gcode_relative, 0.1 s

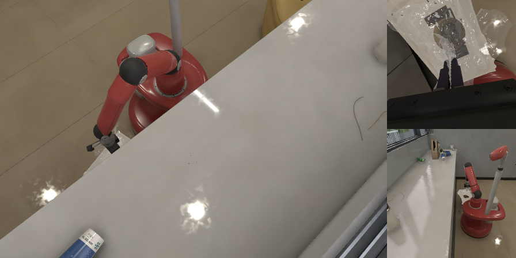R 134 -435 375, 0 0 -100, -100 0 0, 2. Camera 875 -580 1882, -34 30 -89, 67 74 0

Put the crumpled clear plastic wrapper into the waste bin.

G91 G1 X0.0 Y-1.6 Z-20.4 A0.0 B0.0 C0.0 S5.4
